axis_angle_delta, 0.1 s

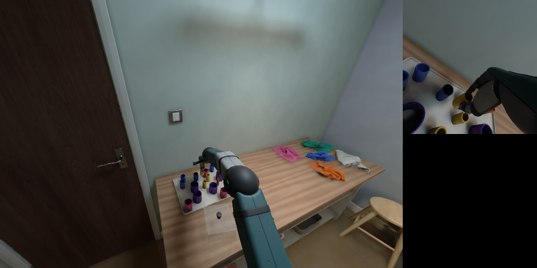R 766 204 897, 2 1 -100, 97 26 3, 11, tips 15 28 125, 15 64 125, 6 44 66. Base. Camera 32 177 1530, 90 4 -44, 4 -100 0

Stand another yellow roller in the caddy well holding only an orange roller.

position: -2.4 -3.4 2.4; rotation: -0.02 0.03 -1.00 2.1; gripper: 0.0; thumb: 0.0 0.8 -0.2; index: 0.1 -0.6 -0.1; middle: 0.0 0.0 -0.1
base: 0.0 0.0 0.0
